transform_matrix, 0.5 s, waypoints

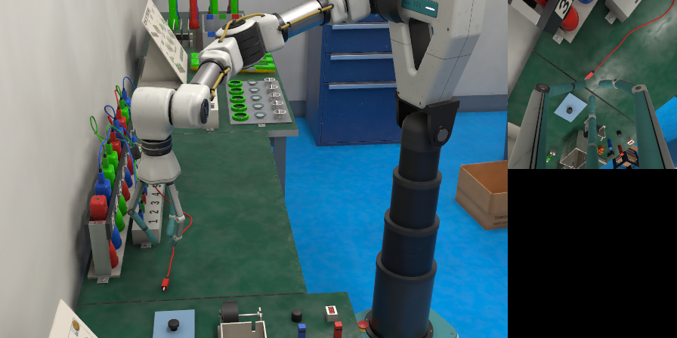R 688 13 121, -1 0 -100, -97 24 1, 30, tips 0 -21 199, 18 11 200, -19 11 200. Base. Camera 1041 1111 863, -41 -79 -45, -89 46 0
matrix: -0.241 -0.971 -0.011 0.688 -0.971 0.241 0.003 0.013 0.000 0.011 -1.000 0.121; gripper: 0.030; thumb: 0.000 -0.021 0.199; index: 0.018 0.011 0.200; middle: -0.019 0.011 0.200
base: 0.000 0.000 0.000

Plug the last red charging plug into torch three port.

matrix: -0.370 -0.929 0.003 0.696 -0.929 0.370 -0.003 0.016 0.002 -0.004 -1.000 0.066; gripper: 0.029; thumb: 0.000 -0.021 0.200; middle: -0.019 0.010 0.200
